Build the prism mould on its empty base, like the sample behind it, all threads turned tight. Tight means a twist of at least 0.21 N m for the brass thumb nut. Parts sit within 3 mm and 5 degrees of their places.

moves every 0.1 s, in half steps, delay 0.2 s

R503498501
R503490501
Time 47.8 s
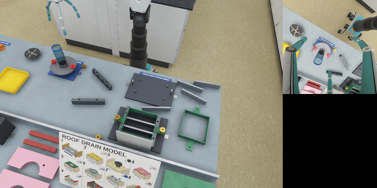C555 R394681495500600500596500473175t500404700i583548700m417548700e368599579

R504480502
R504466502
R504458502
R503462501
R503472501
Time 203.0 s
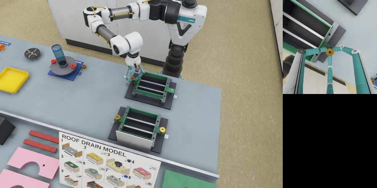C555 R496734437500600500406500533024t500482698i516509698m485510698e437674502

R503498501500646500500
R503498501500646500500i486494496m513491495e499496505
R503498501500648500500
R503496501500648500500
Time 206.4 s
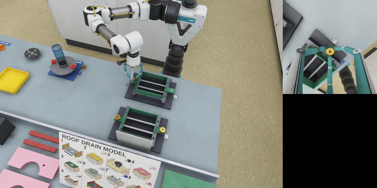C555 R496733437500600500497500600037t500475700i522512700m478512699e437673502

R501498502501352502500
R503498501500354500500
R503498501500354500500
R503496501500354500500e497502507
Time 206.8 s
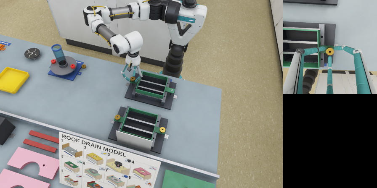C555 R496733437500600500419500559037t500475699i522512700m478513699e437673502

R503496501500354500500
R504498502500354500500
R504498502500354500500
R501498502498354501500t500502500i499499500m502499500e499506505
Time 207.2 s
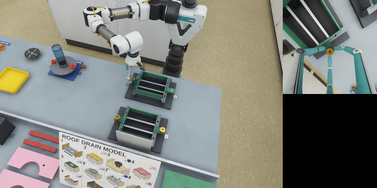C555 R496733437500600500403500474037t500475699i522512700m478513699e437674501

R503500501498352501500t500504499i494497498m505497498
R503502501500352500500t500501500i498499500m501499500
R504502502501354502500t500504500i496498500m503498500e499504503
R503502501501370502500t500503501i498499501m502499501
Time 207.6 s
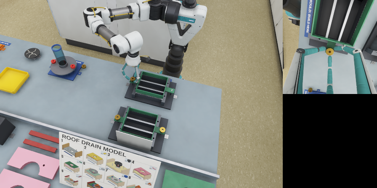C555 R496733437500600499460499409033t500477699i520511699m480512699e437675502

R503500501500454500500i496498501
R503500501500548500500t500503500i498499500m499500500
R503498501500616500500t500506498i493495497m508496498e497498507
R504498502500640500500t500511496i486492494m514492495
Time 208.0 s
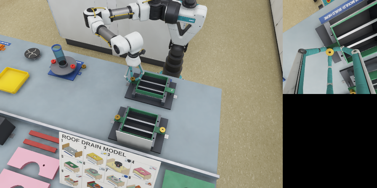C555 R496734437500600500531500405027t500480700i516510700m482510699e437675501

R503498501500646500500t500508497i489495496m510494497
R501498502500646500500t500509497i486497496m511492496e496498509
R501496502500646500500t500510497i484496495m513489495
R501496502498646501500t500511497i482495494m514489494
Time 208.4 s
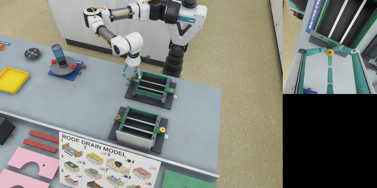C555 R496734437500600500447500416023t500482698i516507699m484511699e437675501

R501498502498648501500i482495494
R502498503500648500500i482496494m514489494e496498509
R502496503500646500500
R502496503500646500500i481495494m515488494
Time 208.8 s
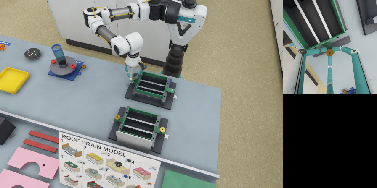C555 R496734437500600500403500478023t500482698i515507699m484510699e437675501

R504496502500646500500t500514495i478494492m517486492e497498507
R504496502500648500500t500515495i476493491m520485492
R504496502500646500500t500516494i475493490m521484490
R505496504500646500500m521484491e496494509
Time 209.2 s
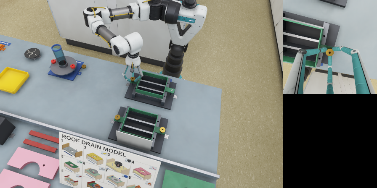C555 R496734437500600500422500562023t500482698i515507699m484510699e437674502

R505496504500646500500
R507496503498648501500
R505496501500646500500
R505496501500646500500
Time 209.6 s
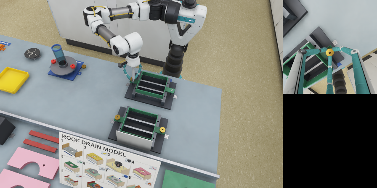C555 R495734437500600500500500600022t500483698i515507698m484509699e437673502

R505496501500646500500t500516495i475494491e497498507
R507496500498646501500
R507496500498646501500
R506496499500646500500e497496507
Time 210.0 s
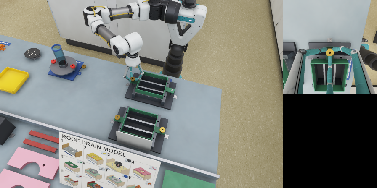C555 R495734437500600500578500563022t500483698i515508698m483509699e437673502

R506496499499648498500
R503496498500640500500
R503496498500598500500
hold
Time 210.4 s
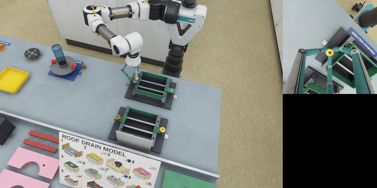C555 R496734437500600500598500478022t500483698i514508699m483509699e437672502

hold
hold
R503496498498500501500
hold
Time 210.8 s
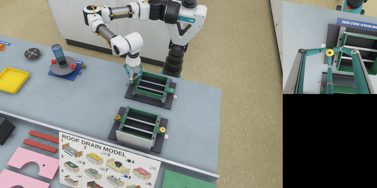C555 R496734437500600500580500439022t500483698i514508698m483509699e437672502

Ri475494491m523485490
Rt500512497i481495494m517489493
R502496499500498500500t500504499i493499498m506496498
R502494499500488500500t500499500i501500500m499500500
R502494499500448500500i501501500m499501500e499496505
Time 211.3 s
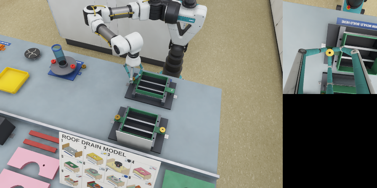C555 R496734437500600500579500439022t500482698i514508699m483509699e437672502

R502492499500404500500t500498500i501501500m499501500
R503492501500370500500t500499500i501501500m498501500
R503492501500358500500t500497500i502501500m497502500
R503494501500354500500m498501500e499504503
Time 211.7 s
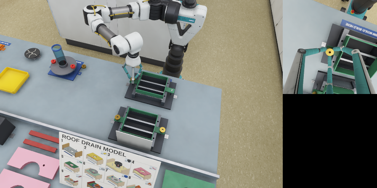C555 R496734437500600500596500471028t500480699i517510699m481510699e437672502

R503496501500354500500t500499499i502500499
R504496502498354501500t500499500i503501500m500501500
R504498502498354501500i503502500m499501500
R503498501498354501500t500498502i502502501e499502505
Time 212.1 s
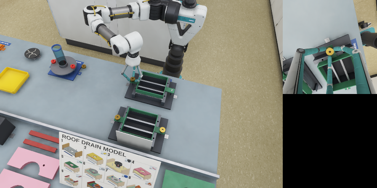C555 R496733437500600500583500556032t500478698i519510699m479511699e437672502

R503498501500354500500t500498501
R503498501501352502500
R503498501500352500500
R501498502500354500500e499502505
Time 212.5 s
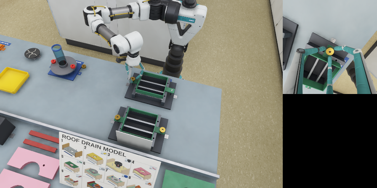C555 R496733437500600500519500598037t500475700i522513699m478512699e437673502

R501496502500354500500
R501496502498354501500
R504498502498354501500
R504498502500354500500
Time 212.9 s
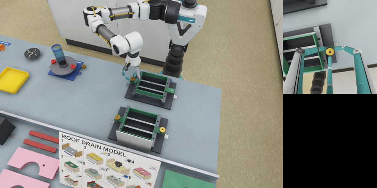C555 R496733437500600500435500576037t500475699i522513700m478512699e437673502

R503496501501354502500e498502504
R503498501501354502500
R503498501500354500500
R504498502500352500500
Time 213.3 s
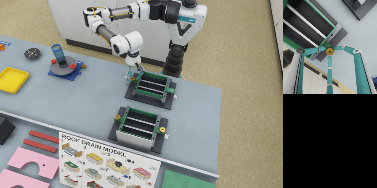C555 R496733437500600500400500497037t500475699i522513700m478512699e437674501

R501498502500352500500t500502500i499499500m502499500e499502505
R503498501500354500500t500505499i494496498m505497499
R503500501500354500500t500502500i498499500m501500500
R504502502500354500500t500504500i496498500m503499500
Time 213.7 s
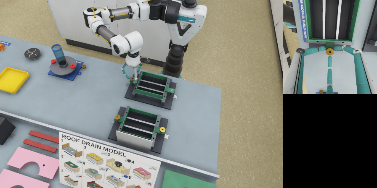C555 R496733437500600500441500420037t500475699i521512699m478512699e437675501

R503504501500370500500t500503501i498499501m503499501e497506507
R503502501500452500500t500504500i497498500
R503500501500548500500t500499500i498499500m503498500
R503498501500616500500t500507497i492496497m507496497
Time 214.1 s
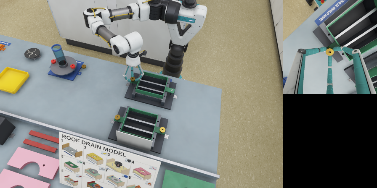C555 R496734437500600500523500403028t500479700i517510699m482511699e437676501

R503498501500640500500t500514495i484491494m515491494e499496505
R502498503500646500500t500519494i477488491m522486491
R502496503500646500500t500512496i483493494m515490494
R501496502500646500500m515489494
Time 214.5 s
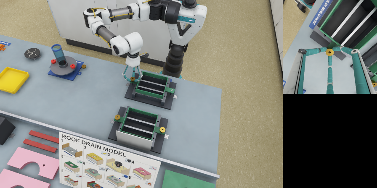C555 R496734437500600500477500403024t500481699i516508699m484510699e437676501

R501496502500646500500t500511497m514488494e499496505
R504496502500648500500t500513496i480492493m517487493
R504496502500648500500t500511497i482494494m514488494
R504498502500646500500
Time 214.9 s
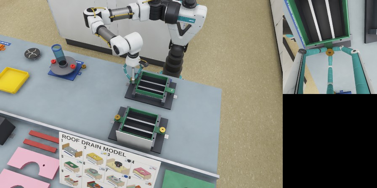C555 R496734437500600500410500456023t500482698i516507699m485511699e437675502

R504498502500646500500t500513496i480493493m517487493e499494505
R504498502500646500500t500515495i478491491m520485491
R504496502500648500500t500517494i475490490m522484490
R504496502500648500500
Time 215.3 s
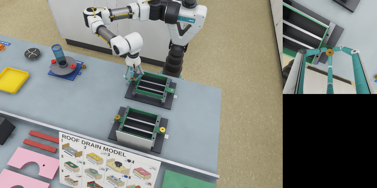C555 R496734436500600500410500543023t500483698i515508699m485510699e437674502

R504496502500646500500
R507496503500646500500t500516495i475491490e497496507
R505496501500646500500
R505496501500646500500
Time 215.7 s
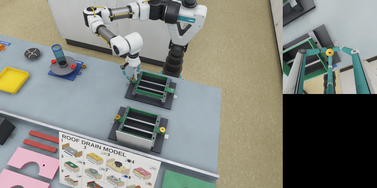C555 R495734437500600500478500598022t500483698i515508699m485510699e437674502

R505496501500646500500
R505496501498646501500e499494505
R505496501498648501500
R504496500498648501500
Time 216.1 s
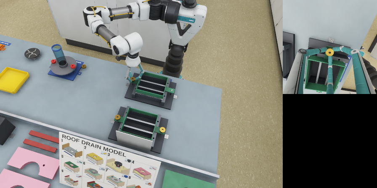C555 R495735437500600500570500571022t500483698i515508699m485510699e437673502

R504498500499646498500i474492490
R504496500499646498500
R503496498500638500500e497496507
R503496498500598500500
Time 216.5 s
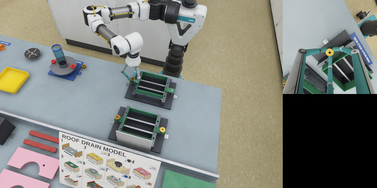C555 R496735437500600500600500500022t500483698i515508698m485510699e437673502

hold
hold
hold
hold
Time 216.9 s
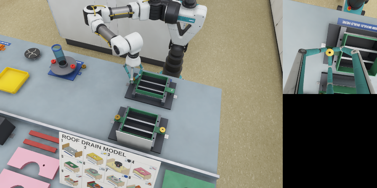C555 R496735437500600500580500440022t500483698i515508698m484510699e437672502

Rt500512496i481494493m517488493
R502496499498490501500t500504499i493498498m506496498
R502496499498450501500t500499500i501500500m499500500
R502494499500404500500t500499500i501501500m499501500
R502492499500372500500t500499500i501501500m499501500
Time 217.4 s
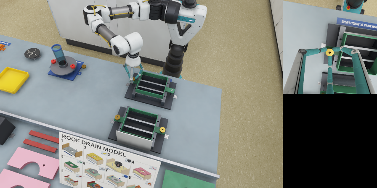C555 R496735437500600500580500440023t500482698i515508699m484510699e437672502

R503492501500358500500t500499500i502501500m498502500e501498502
R504494502498356501500t500497500i503501500m497502500
R504494502498356501500
R503498501501356502500
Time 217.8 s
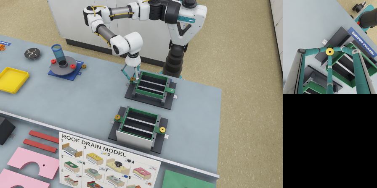C555 R496734437500600500600500503028t500480699i517510699m482511699e437673502

R503498501501356502500i502501500
R503498501500356500500t500499500m499500500
R502498503500356500500i500501500e496502509
R502500503498356501500t500503500i494497499m505496499
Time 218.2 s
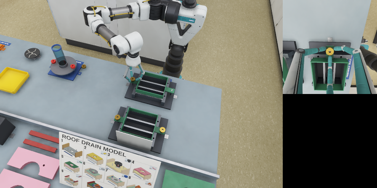C555 R496734437500600500561500579034t500477699i520511699m480512699e437673501

R503500501498356501500t500500501i499500501m501499501
R503502501500356500500t500503501i497498501m503498501
R503502501500372500500t500504501i502500501m503499501
R503502501500454500500t500505500i501500500m504498500e499500505
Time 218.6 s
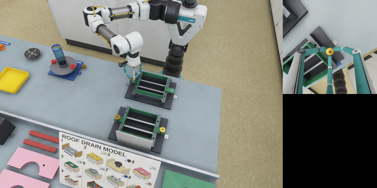C555 R496734437500600500478500598030t500478699i518511699m482510699e437674502

R503500501500546500500t500504499i494497498m506497498
R501498502500614500500t500508496i485492495m513493495
R501498502500638500500t500509496i485491495m513492495
R501498502500644500500t500511496i484491495m514491495e499496505
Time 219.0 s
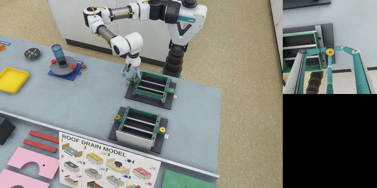C555 R496734437500600500444500583026t500481700i518511699m484510700e437674502

R503498501500644500500t500512496i484491494m515491494
R503496501500644500500
R501496502500644500500
R502496503500644500500i483491494
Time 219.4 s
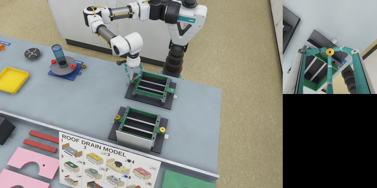C555 R496735437500600500525500597023t500482698i516509699m485508699e437673502

R502496503500644500500e500492504
R504496502500644500500
R504496502500646500500t500514496i482490493m517490493
R504496502500646500500t500515496i480489493m518489493
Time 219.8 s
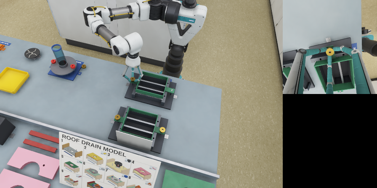C555 R496735437500600500591500542023t500482698i516509699m485508699e437673502

R504496502500636500500t500517494i478487491m521488491
R504496502500594500500t500518494i477487491m522488491
R504496502500548500500
Ri478486490
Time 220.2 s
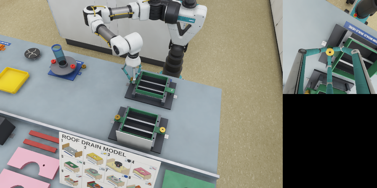C555 R496735437500600500590500457023t500482699i516509699m484507699e437673502

hold
hold
Rt500513496i483489494m517491494
Rt500504499i494496498m506497498
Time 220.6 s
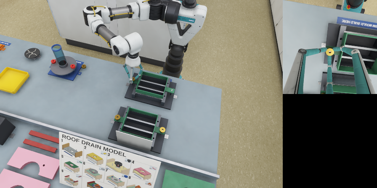C555 R496735437500600500579500439024t500481699i516509699m484508699e437673502

Rt500499500i501500500m499500500
Rt500499500i501501500m499501500
Rt500499500i502501500m499501500
Rt500498500i502501500m499501500
Rt500498500i502501500m498501500
hold
Ri501501500m498502500
Rt500499500i501501500
R503496501i501501500m499502500
R501486502t500498500i501501500
R499474503500496500500t500497500i503502500m498502500
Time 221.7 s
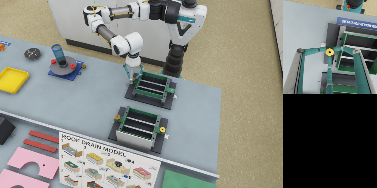C555 R496735437500600500580500439033t500477699i520511699m479510699e437673502

R486458508500478500500m498502500
R472448515500458500500e490482534
R452454525500434500500
R439466530500416500500
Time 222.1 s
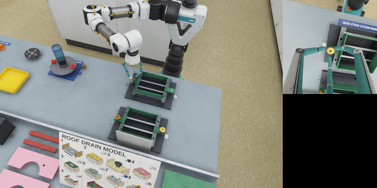C555 R494730437500600500584500445039t500474699i523513699m478513699e437672503

R430482535501404502500
R427492535501398502500
R427496535499396503500
R427498535500396500500
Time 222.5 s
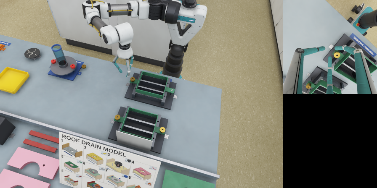C555 R483725442500600500600500493040t500474699i523513699m477513699e434670512

R426498536500398500500
R427498535501398502500
R427498535499398503500
R427496535499396503500
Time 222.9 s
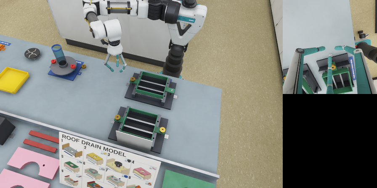C555 R468725449501600500580499560040t500474699i523513699m477513699e432673528

R427496535498398501500
R427496535500398500500
R428498536501398502500
R427496535501396502500
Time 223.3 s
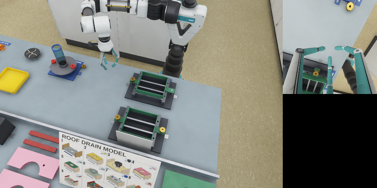C555 R454725455500600500530500595040t500474699i523513699m477513699e432674538

R427496535499396503500
R427498535498396501500
R427498535500398500500
R426496536500398500500
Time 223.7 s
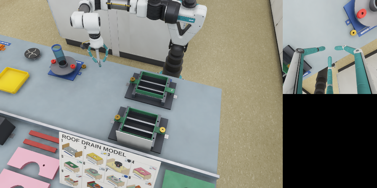C555 R442725460500600500475500597040t500474699i523513699m477513699e432675545

R427496535501398502500
R427498535499396503500
R427504535499398503500
R429512534498400501500
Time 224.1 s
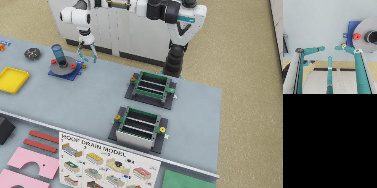C555 R429725466500600500423500564040t500474699i523513699m477513699e433675552

R439530530500414500500
R452546525501430502500
R470554516501454502500
R485550509501474502500
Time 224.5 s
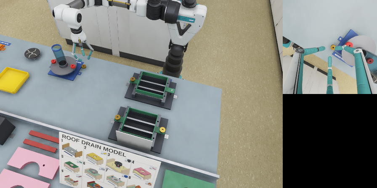C555 R416728472501600500401501512040t500474699i523513699m477513699e435675557

R496536505
R501522502498496501500
hold
hold
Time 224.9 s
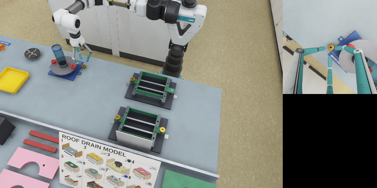C555 R413737473500600500400500496040t500474699i523513699m477513699e435675559

hold
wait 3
R503508501
R503520501
R503534501
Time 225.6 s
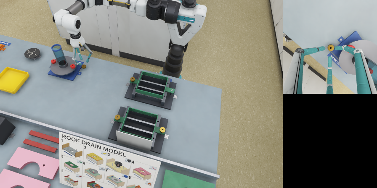C555 R413738473500600500400500496040t500474699i523513699m477513699e435675560

R503540501
R503538501
R503534501
R503524501500500500500
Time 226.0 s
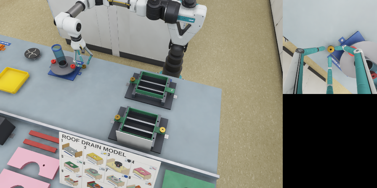C555 R413743473500600500400500496040t500474699i523513699m477513699e435675560

R503514501
hold
R504500502
hold
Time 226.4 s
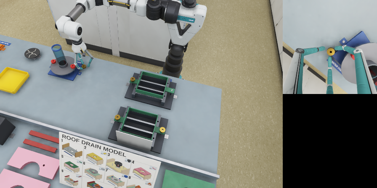C555 R413749473500600500400500496040t500474699i523513699m477513699e435675560

Rt500504500i496497500m505497500
Rt500510500i491495500m510495500
Rt500511500i490494500m510494500
Rt500499500i498499499m502499499
Rt500501499i494497497m506497497
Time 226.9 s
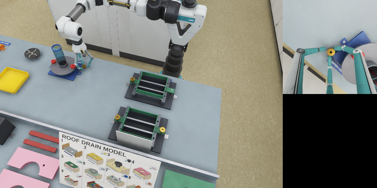C555 R413749473500600500400500496027t500481699i518510700m483510700e435675560

Rt500506496i488493494m513493494
Rt500510496i485492494m515492494
Ri486493495
Rt500508498
